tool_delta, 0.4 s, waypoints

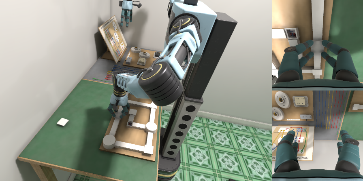R -35 297 1123, 0 100 0, -15 0 -99, 112, tips 19 -66 131, 19 66 131, -19 66 131, -19 -66 131. L -29 609 573, -1 100 0, -99 -1 17, 20, tips 19 18 131, 19 -18 130, -19 -19 130, -19 18 130. Base. Camera 658, 6 62 79, 99 -10 0

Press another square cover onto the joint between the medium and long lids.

R497502500500500500500 L512530476501499503531t500515501i500485501m500485501r500516501 B500500500
